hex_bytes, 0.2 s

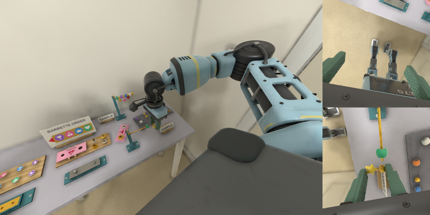R -29 389 334, -2 100 -1, -62 0 79, 34. L -262 109 8, 0 100 0, 80 0 60, 110. Base. Head -37 40. Camera 1350, 0 65 76, 100 0 0

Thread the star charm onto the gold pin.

800800800800800800BD5800800800800800800000800800800800800
